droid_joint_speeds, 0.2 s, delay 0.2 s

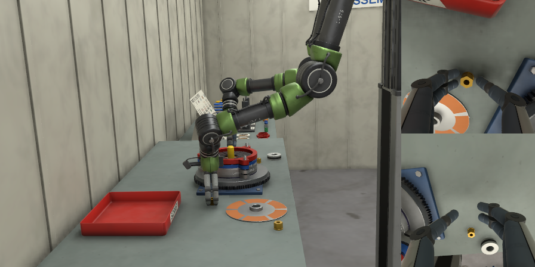R joints 12 6 78 39 -94 77, 488 -237 78, 0 0 -100, 1 -100 0, 34, tips 0 -26 146, 12 25 146, -12 26 146. L joints 7 11 63 34 -75 82, 514 232 18, -1 12 -99, 15 -98 -12, 30, tips 0 23 144, 12 -24 146, -12 -25 146. Torso joints 839. Base. Camera 321 1612 519, 15 -97 -20, -99 -14 -6

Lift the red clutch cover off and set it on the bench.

[0.00, -0.01, 0.01, 0.00, 0.00, 0.00, 0.73, 0.000, 0.000, 0.000, 0.000, 0.000, 0.000, 0.000, 0.000, 0.000, -0.01, -0.11, 0.41, -0.04, -0.24, 0.18, 0.70, 0.000, 0.009, 0.005, 0.000, 0.000, 0.000, 0.000, 0.000, 0.000, 0.000, 0.000, 0.000, 0.00]
